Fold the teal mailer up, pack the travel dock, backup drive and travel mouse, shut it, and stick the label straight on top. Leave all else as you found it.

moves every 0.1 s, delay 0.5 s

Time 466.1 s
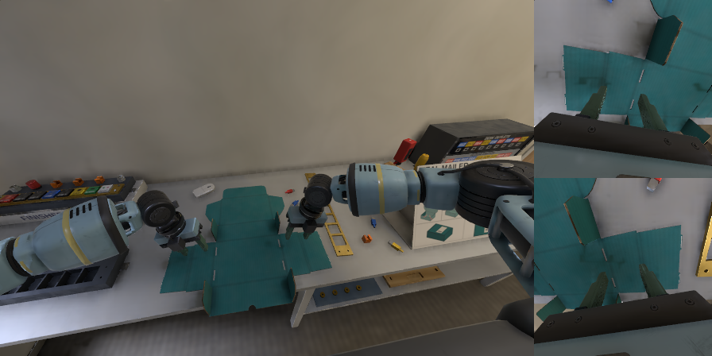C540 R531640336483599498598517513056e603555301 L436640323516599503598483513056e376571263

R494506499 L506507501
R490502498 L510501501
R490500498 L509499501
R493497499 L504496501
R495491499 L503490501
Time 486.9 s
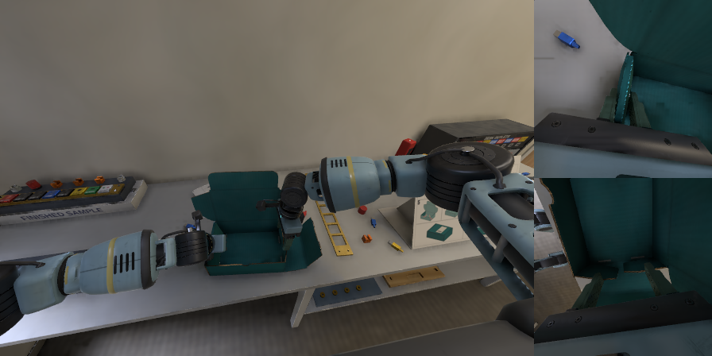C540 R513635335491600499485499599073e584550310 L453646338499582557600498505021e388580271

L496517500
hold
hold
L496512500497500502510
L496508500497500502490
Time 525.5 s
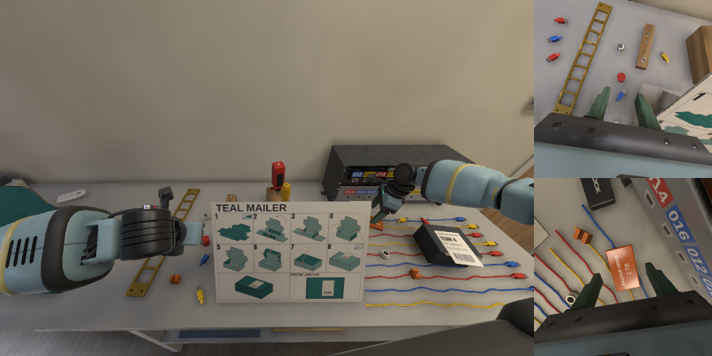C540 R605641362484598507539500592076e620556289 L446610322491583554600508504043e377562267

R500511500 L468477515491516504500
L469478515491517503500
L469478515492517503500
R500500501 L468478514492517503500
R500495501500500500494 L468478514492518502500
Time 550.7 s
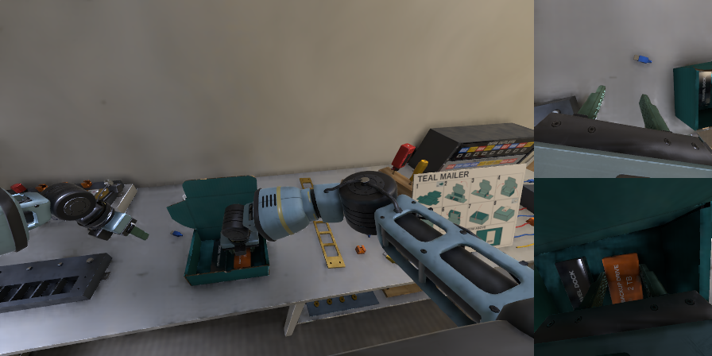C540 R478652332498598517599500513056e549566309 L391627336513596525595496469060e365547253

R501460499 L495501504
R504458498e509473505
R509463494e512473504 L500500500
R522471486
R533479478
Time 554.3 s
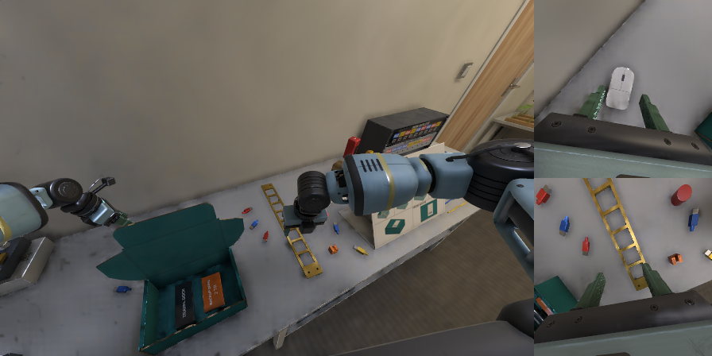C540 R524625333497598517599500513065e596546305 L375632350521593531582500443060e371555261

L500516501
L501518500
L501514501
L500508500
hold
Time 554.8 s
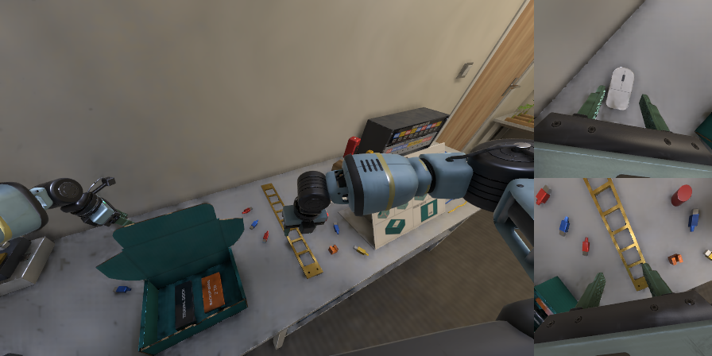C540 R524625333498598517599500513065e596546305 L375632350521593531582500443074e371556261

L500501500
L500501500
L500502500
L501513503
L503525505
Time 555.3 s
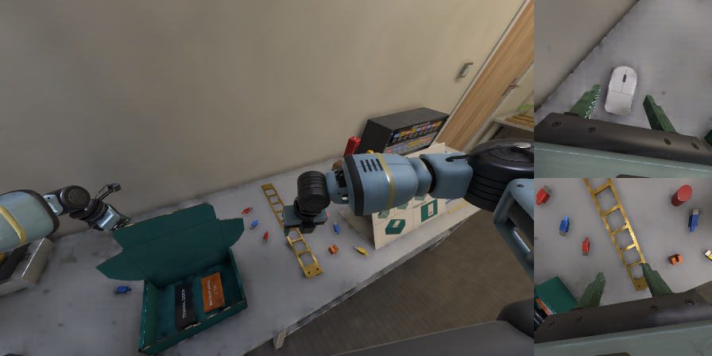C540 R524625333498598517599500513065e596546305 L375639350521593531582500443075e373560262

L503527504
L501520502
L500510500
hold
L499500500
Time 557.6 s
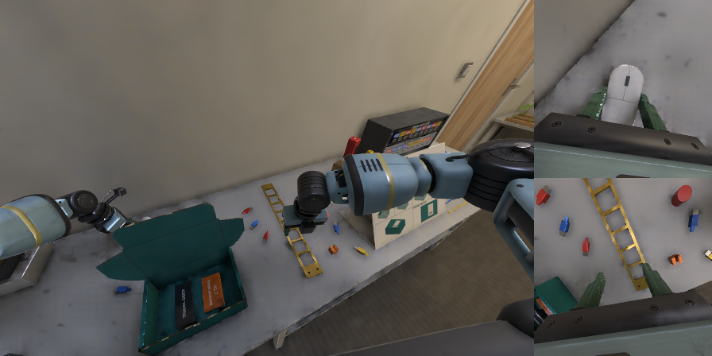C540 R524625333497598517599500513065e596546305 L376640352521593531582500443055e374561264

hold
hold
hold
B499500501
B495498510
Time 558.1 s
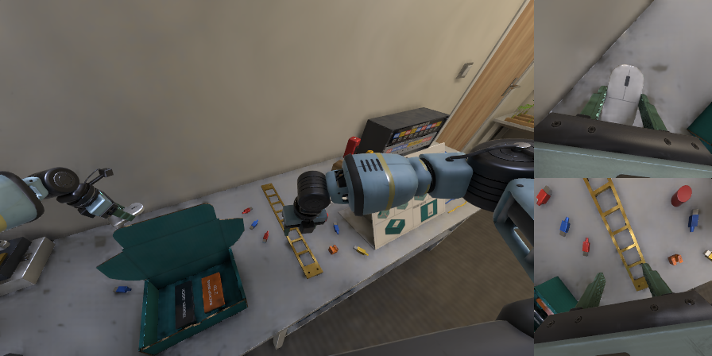C540 R524626333498598517599500513065e596546305 L376623352521593531582500443055e371551261

B487494527
B478490544
B471487556
B468485562
B469485560
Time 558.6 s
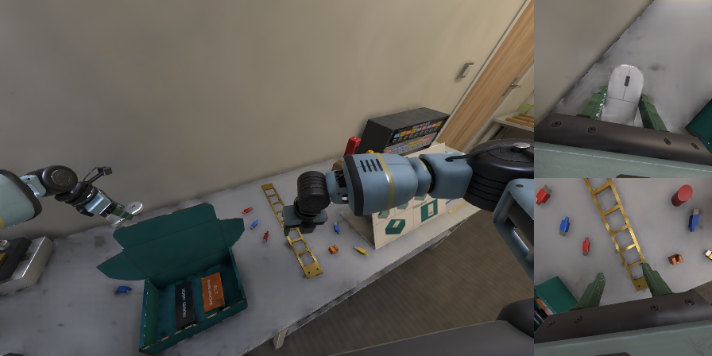C540 R524626333498598517599500513065e596546305 L376623352522593530582500443055e371551260

B474488551
B482491537
B491496519
hold
hold
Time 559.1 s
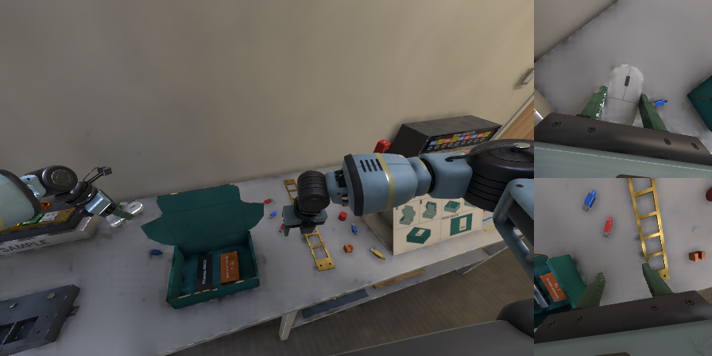C540 R524625333498598517599500513065e596546306 L376623352522593531582500443055e371552261

hold
hold
hold
hold
hold
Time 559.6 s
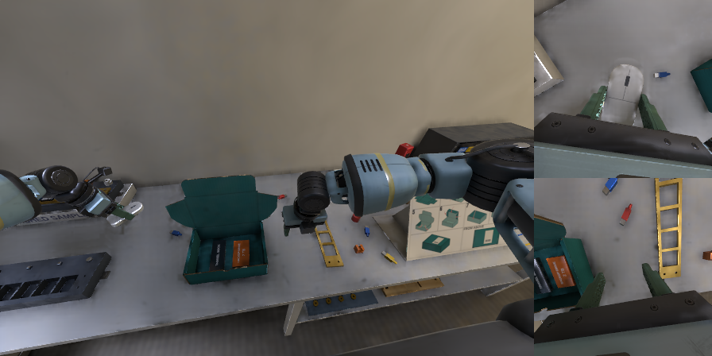C540 R524626333498598517599500513065e596546305 L376623352522593531582500443055e371551261

hold
hold
L512498489500497500500
L525496477499494500500
L534494469499492500500
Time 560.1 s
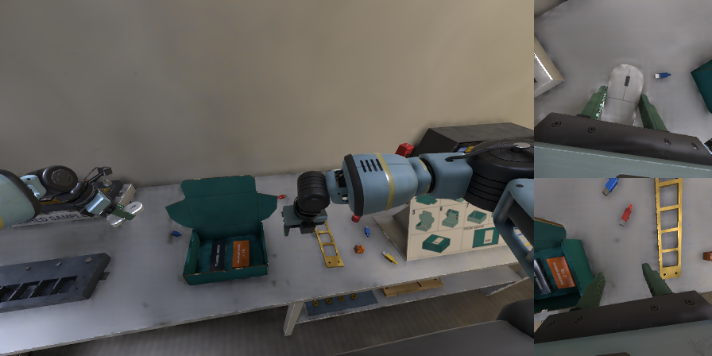C540 R524626333498598517599500513065e596546305 L376623352521593531582500443055e371551261

L537494466499491500500
L539495464499491500500e489485479
L539495464499491500500
L539495464499490500500
L540494465499490500500
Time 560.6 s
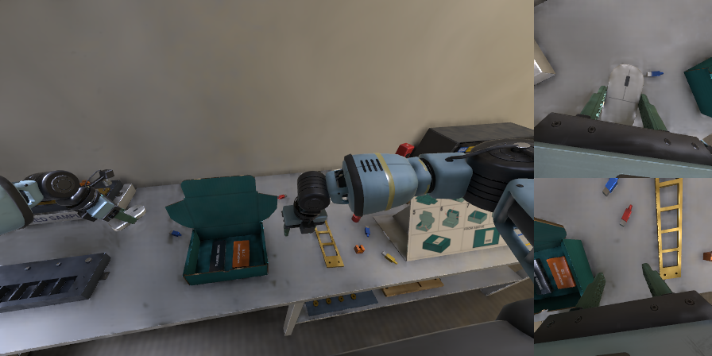C540 R524626333497598517599500513065e596546305 L385622344519593532586500450055e366547254

L542495468499491500500
L544497474499490500500e505495509
L548498484499490499500e512494523
L550500494499490499500e519495535
L551503503499490500500e525499543
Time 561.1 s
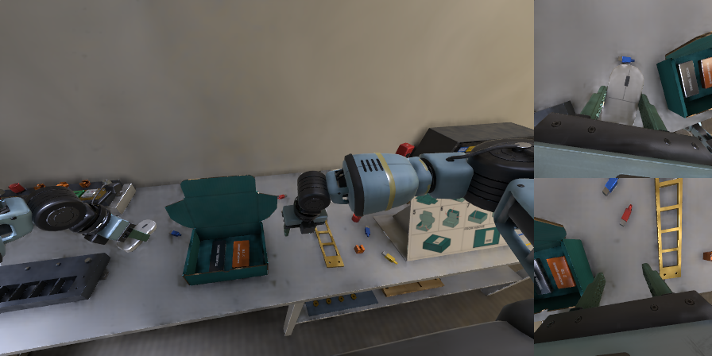C540 R524625333497598517599500513065e596546305 L406619325512593534594500466055e361542244

L551501511500491500500e532500546
L551503514501491499500e537501545
L550505514501490499500e541504543
L549506514501490500500e544507540
L549508514501490500500e546509536
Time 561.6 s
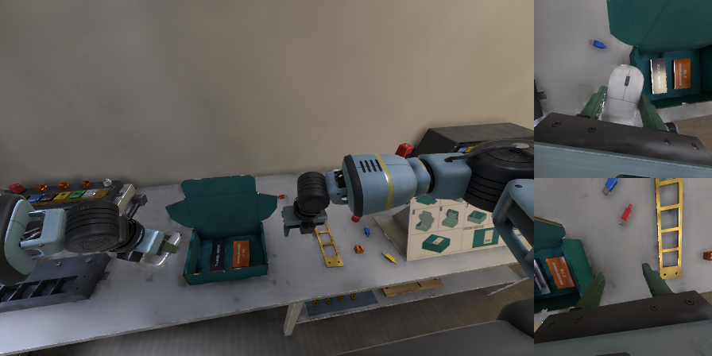C540 R524626333498598517599500513065e596546305 L431619318505594534599500483055e369540258

L547508514501491500500e546510531
L543509513501492499500e543511525
L535508510501493499500
L526504507501495500500
L514503503
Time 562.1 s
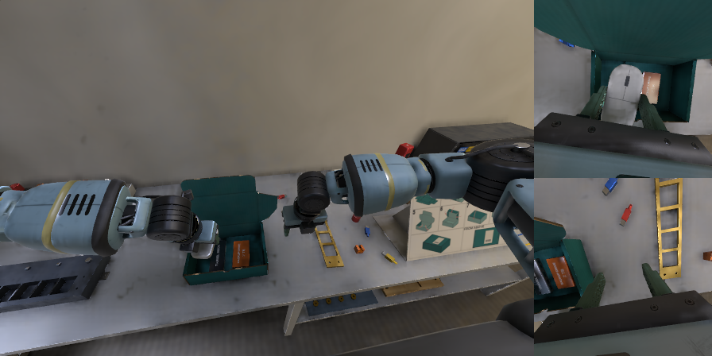C540 R524626333498598517599500513065e596546305 L458622325499593536600500502055e392543281

hold
hold
hold
L500500500
hold
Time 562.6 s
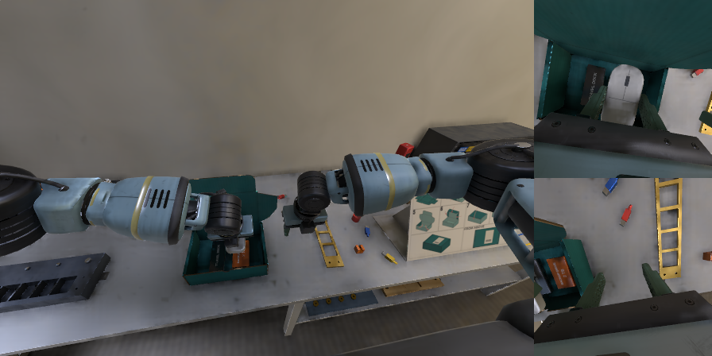C540 R524625333498598517599500513065e596546305 L475625330495593537599500512055e409547289

R499499502500496500500 L501507500
R497497505499488501500 L502521500500499500500
R496496508498483501500 L503534500e508520502
R496496509498481501500 L502540500e509523501
R496496509499481501500 L501536500e507521500
R496496509499481501500 L500529499e505518500
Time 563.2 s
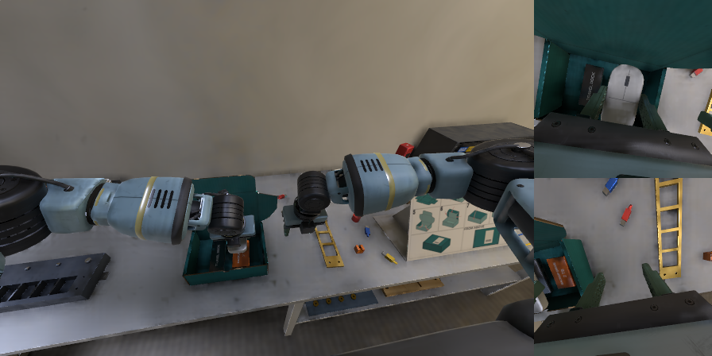C540 R524625333497598517599500513065e596546305 L475625330495593537599500512055e409548289

R496496508499481502503 L500518500e502511500
R495495509499481502500 L500507500
R496495509500481502500 L500500500500500500510
R495496508500480502500
R496497508500481503500 L500496500
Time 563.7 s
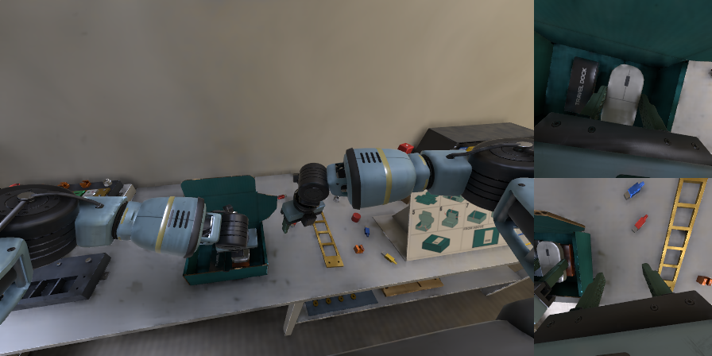C540 R522624338491599513590503544065e596546305 L476644330495593537599500513055e413559290

R496496509501481503500e498500501 L500490500
R496495509501481503500 L500482500
R495495509501481503500 L500475500
R496496508502481503500 L497476497499504500500
R496496509502481503500 L492483492497512501500e486482496
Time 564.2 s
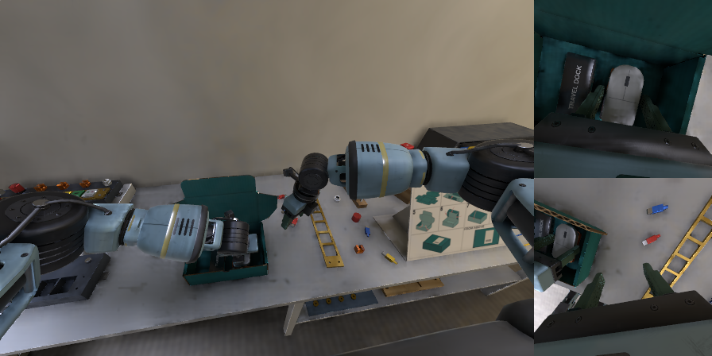C540 R520621342484598507568506573068e596547305 L476646330495593537599500513065e413560290

R496496509502481504500 L488489489496517502500
R495495509502481504500 L486491489496519502500
R496496508503482504500 L485493490496519501500
R495496508503482504500 L484492492496519501500
R496496509503482504500e494502502 L483493493497519501524
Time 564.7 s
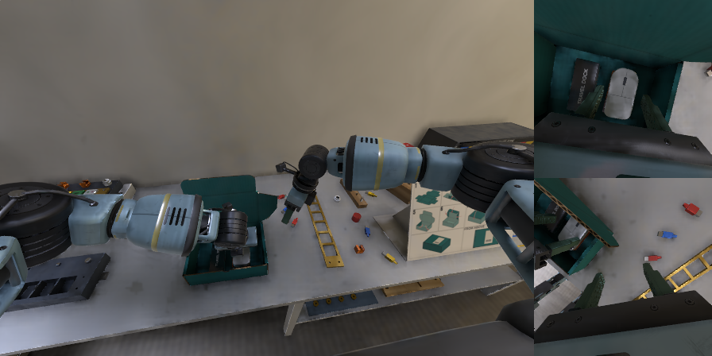C540 R518619347476597502538507592068e594548306 L475636329497593536600500508065e409552289

R496495509503481505500e494502502 L483493495498519501500
R496496507503486504500 L482494496498519500500
R498499503501493502500 L481495496497519500500
L481495498498519500500
L481496499499519500500e484493488
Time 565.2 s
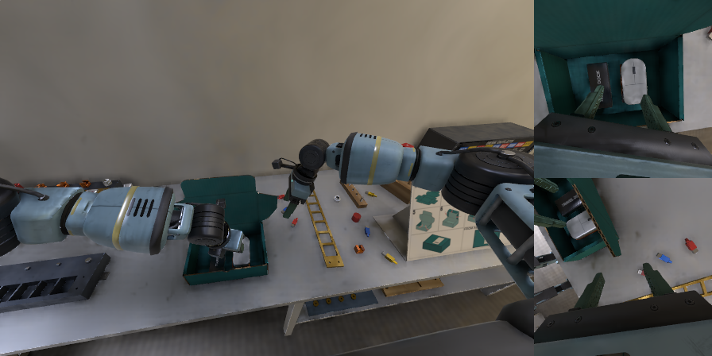C540 R515616352470595497504504600068e592551307 L467631324505596529596503473065e397546284

L481497500499519499500
L480497500499519499500
L480497500500519499500
L481498500500519498500
L481500499500519498500
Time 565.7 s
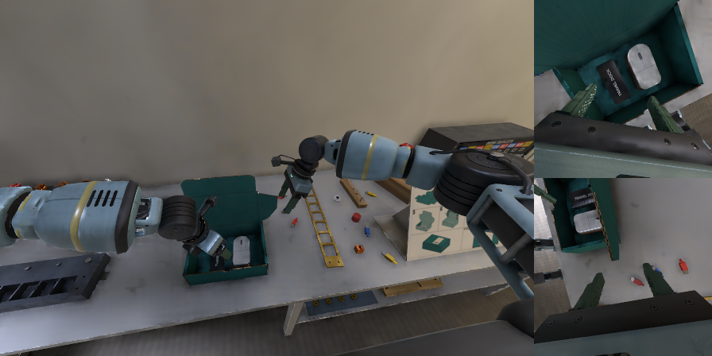C540 R514615354466594494487501599068e590552307 L457628322514597522581501441089e387542277

L480501499501520498500
L480502498502520498500
L481503498502519497500
L481504497502519497500e490506488
L482506497502518497500e492506490
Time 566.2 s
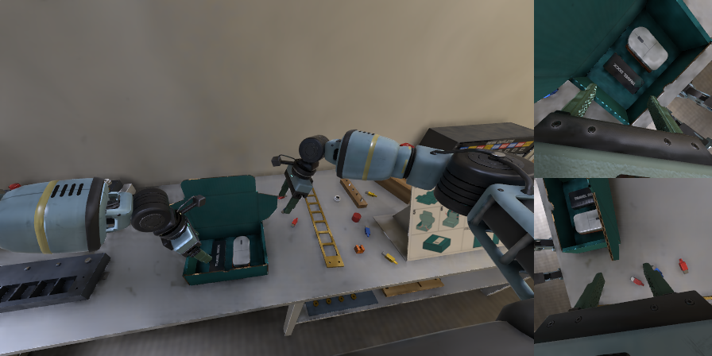C540 R514615354466594494487501599068e591552307 L447627322523596514555499417089e378543269

L487505498501514497500
L494503498501507499500
L498500500501502500500
L500500500
hold
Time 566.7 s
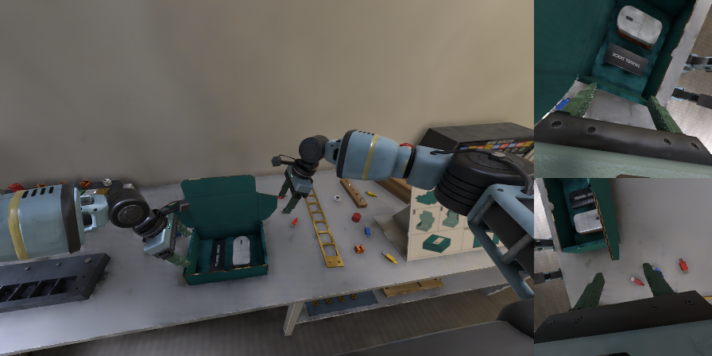C540 R514615354466594494487501599068e591552307 L436628321532595507522500403089e372547263

hold
R497500519501500500500 L503507500
R493501536 L505515500
R487501534501500500500 L504519500
R481500522 L501517500
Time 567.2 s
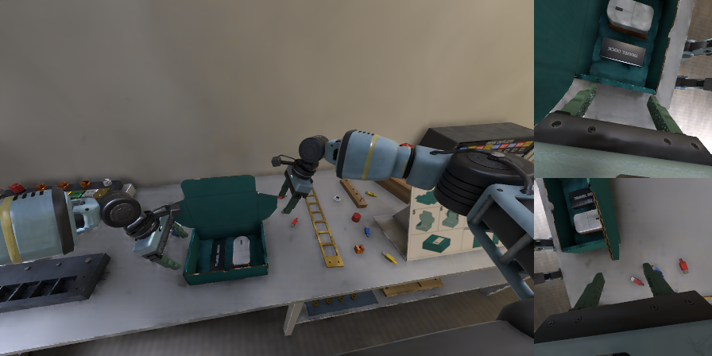C540 R514615354466594494487501599068e590552307 L434629320534594505513500401089e371548262

R476499507 L499511499
R476501495e486497502 L499511499499500501500
R487501483e507494499
R499500474e523494496
R502500469500500502500e528497495
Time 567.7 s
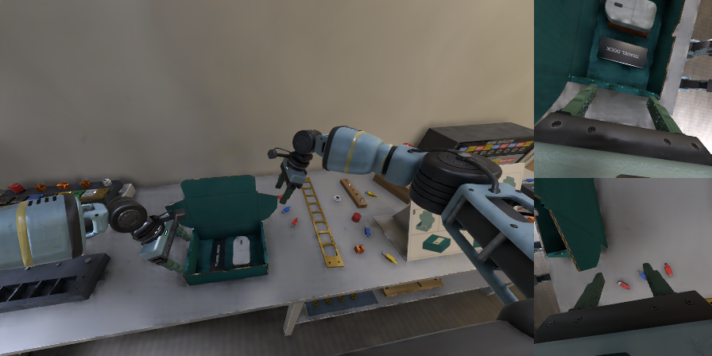C540 R510615367466594495487500599068e577554311 L435634321535594505513501401089e372551263

R497499469499500505500e526500494
R489500472498500509500e520505495
R482499476497500513500
R476499481496500516500
R472498487496500518492
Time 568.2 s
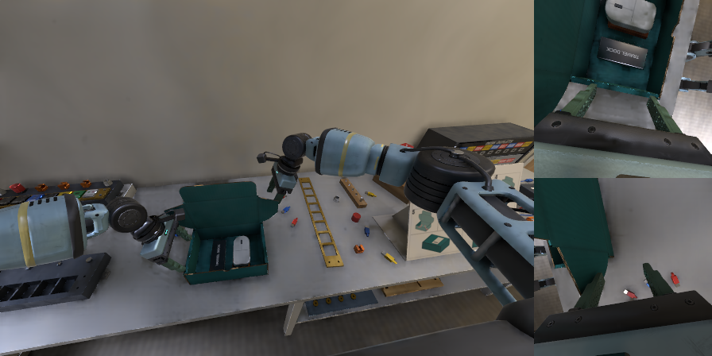C540 R504616357465594496487499599068e581553310 L435634321535593505513501401089e372552264

R471499494497500520500
R472499501497500521482
R476500505497500520500
R480500506497500519480
R486500506497500518500e496526493
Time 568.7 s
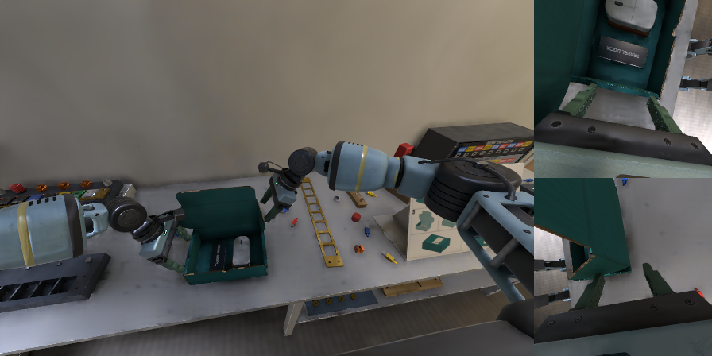C540 R494616345444583493487500599062e589559308 L435634321535593505511501401089e372551263

R489500507498500516490
R493500507499500512474
R495501505499501507500
R498501503499501503500
hold
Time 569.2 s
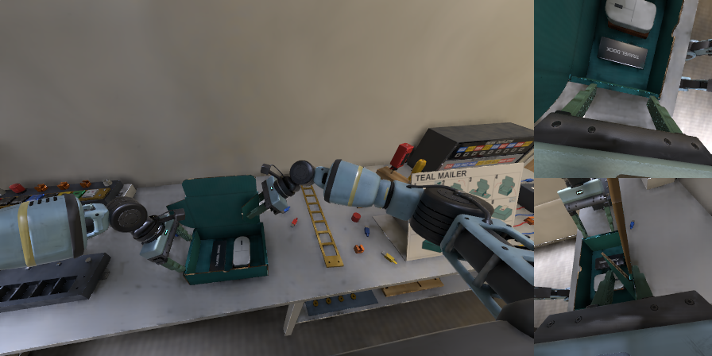C540 R483616346419557489487500599026e587574305 L435634321535593505512501401089e372552264

hold
R498500502500500500531
R499500502
R502501502500500499540 L498510498
R517501504501501493530 L498501498
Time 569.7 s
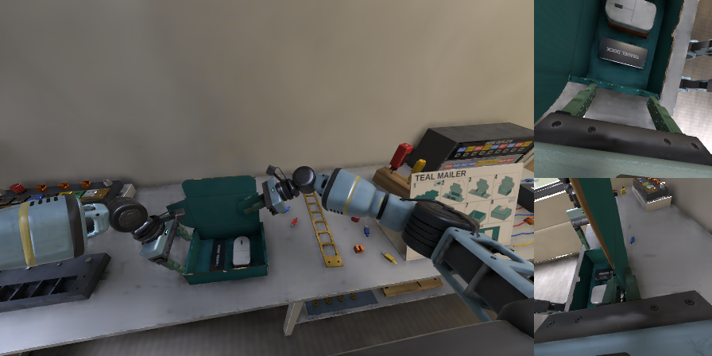C540 R482616348412547488487500599009e585580303 L435634321535593505512501401089e372552264

R533501506502501487520 L495491498499499502479
R543500507503500483500e523471502 L482482498e491488489
R543501503503499482526e521470501 L469476499e486487481
R531504489502500482500e518474499 L461475503e486490480
R518509475502500482500e514478498 L459474512e491492485
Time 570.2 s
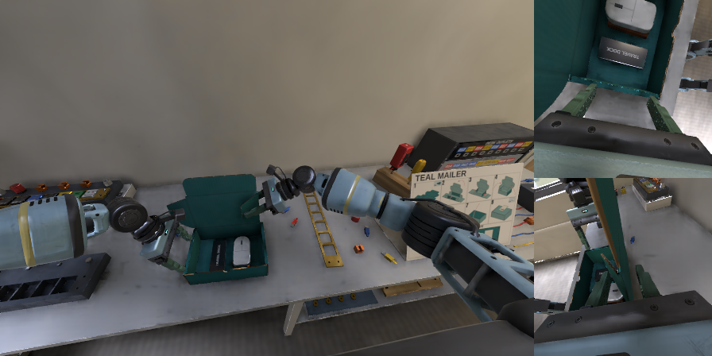C540 R484616348414550489487500599059e587578303 L435634320535594504512500401090e372551263

R509514468502500483500e508481500 L469476526e502493502
R506517469502500483500 L481480538e513496520
R502521472502500483500 L492486543e519499527
R497522475502500484500 L498491539e521500527
R494523479502500485500 L500496523
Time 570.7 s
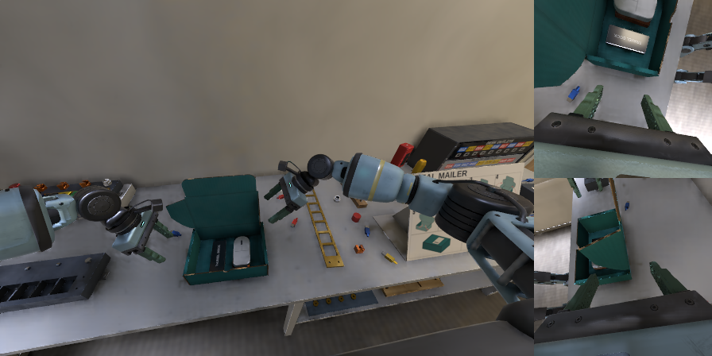C540 R502617345435575492487500599090e598564303 L419622322534594505513500401068e367546255

R493520485502500487500
R495513491501500492500 L500501500
hold
hold
hold
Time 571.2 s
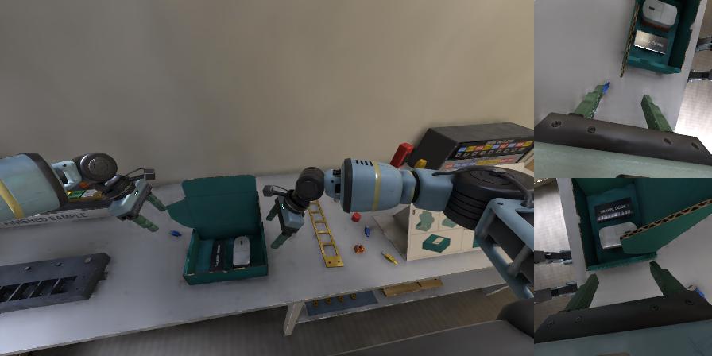C540 R502627331460591496488499599090e594558305 L414614340534594504513500401068e375545266

hold
hold
R499501500 L499501500
L499501500
L499501500
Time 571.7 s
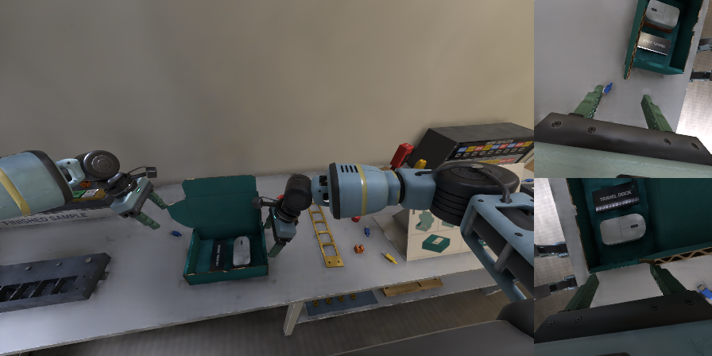C540 R501631329466594496488499599090e590558307 L414614340534594504513500401068e375545266

hold
hold
R498506498 L499501519499500500500
R496512498 L497502537498501500500
R497517499499501500500 L503503539
R499517500 L509503530
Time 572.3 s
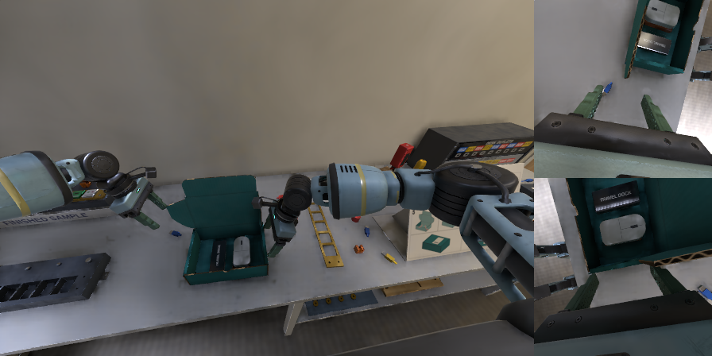C540 R501631329466594496488499599090e590558307 L414615341534594504513500401068e375545266

R501513499 L517501517
L523501506e511498508
L520500493e495492497
L511499479e479490485
L506499470500500498500e472492478
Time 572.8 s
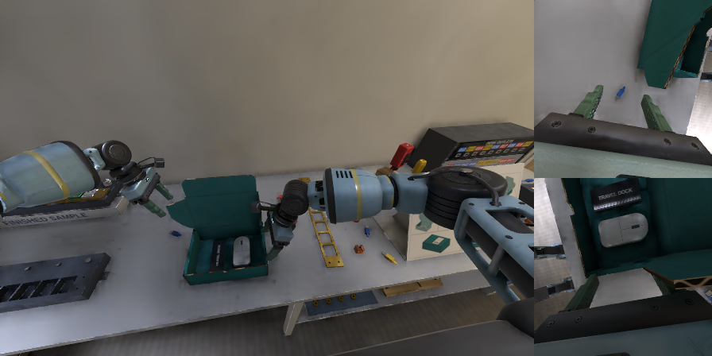C540 R499635328465594497488499599090e588561307 L415615355534594502512498401068e388550278

L508499469500500496500
L515498474501500493500
L521498479501500489500
L526498486501500485500
L528498493501500482493
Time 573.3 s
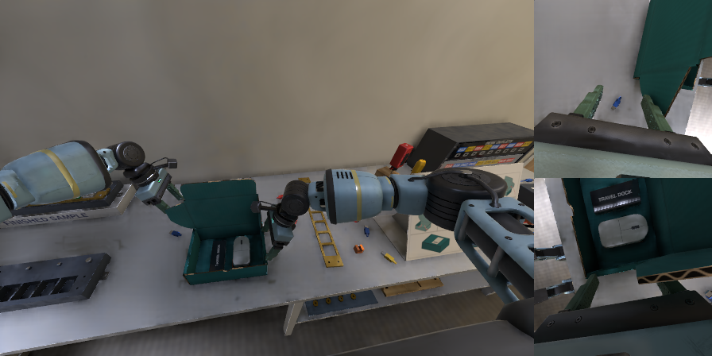C540 R499635329464593496488499599090e588561307 L424615349535594503512499401067e384547275

L529499499501500480500e497518496
L527500505502500480479e501520500
L524500510502499480500e504524501
L519500511502499480479e505526501
L513501510502499481500
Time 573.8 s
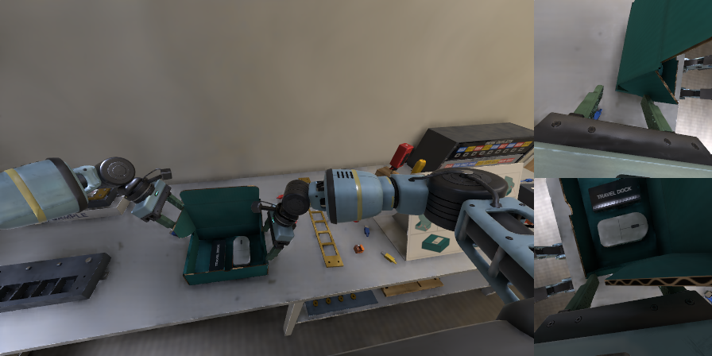C540 R499635329464593496487499599090e588561307 L435615339554584506512499401065e375551267

L509501509502499483468
L506500509502500487500
L504500507501500492500e506518500
L503501504500500495500
L503501503
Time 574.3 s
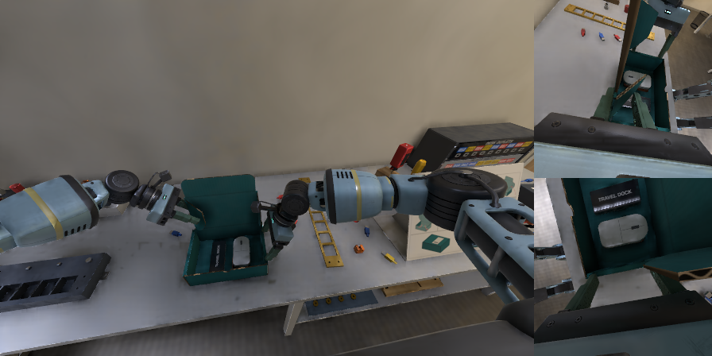C540 R499635329464593496487499599090e588561307 L446615342580559508512498401026e377563267

hold
hold
L502500502500499500532
hold
hold
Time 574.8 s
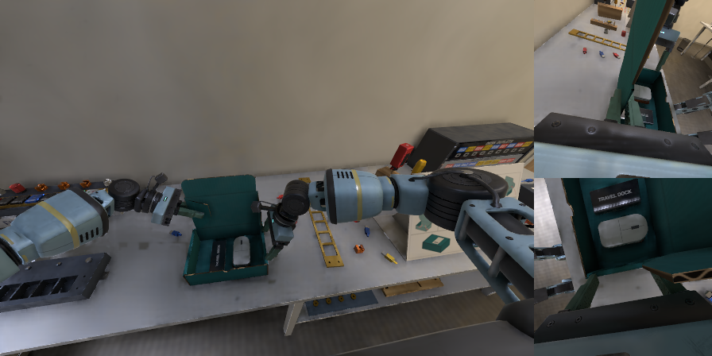C540 R499635329464593496488499599090e589561307 L447615344588547509511498401008e380571267

Le500504498
L499501501500500500520
L489501500500500504500
L473502498499500511510
L459501496498500516500
L455501496498500518494e487475494
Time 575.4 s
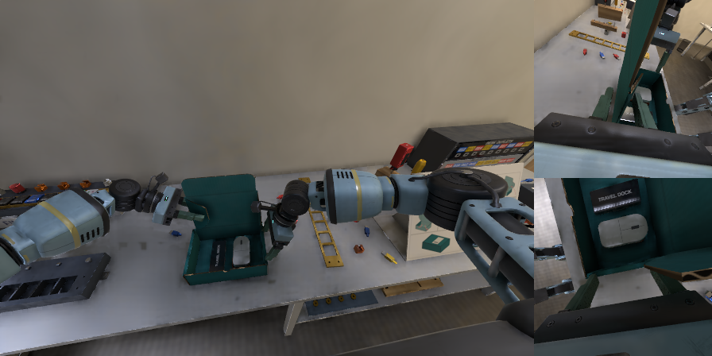C540 R499635329464593496488499599090e588561307 L448614345588547509512498401040e380572267

L464492494501498517500
L479477492507496514500
L490467490512495512500
L494465490514494512500
L495464492514494512500
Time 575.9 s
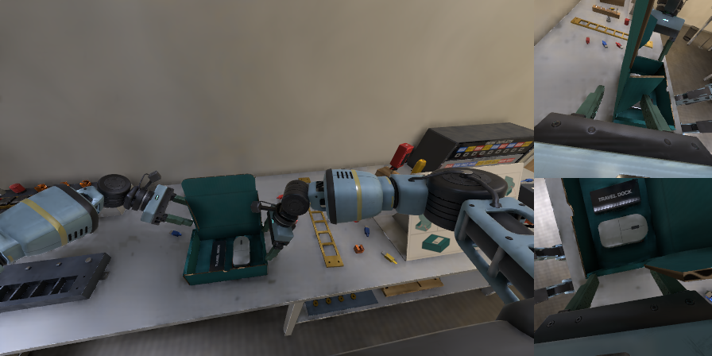C540 R499635329464593496488499599090e588561307 L435614343579561509512499401064e375564264

L496464493513494511500e487476476
L500464494513494510500
L504463496513494511500
L508465498513494511500
L511465501514494510500
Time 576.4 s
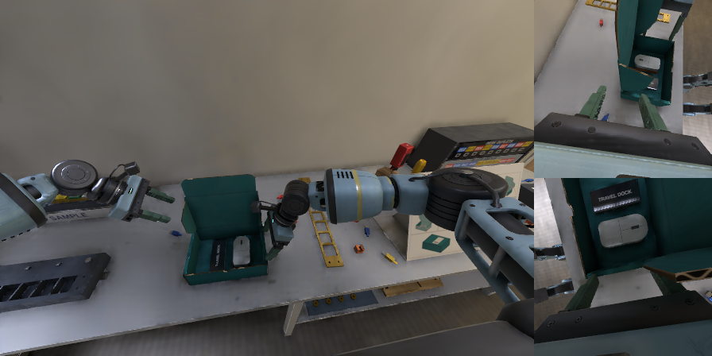C540 R499635329464593496488499599090e588561307 L426600338559576528519520404058e364551250

L516468503514494510500
L521470504514494511500e507483512
L525475506514494511500e512483520
L529480508514493510500e515486526
L533486509514493510500e521490534
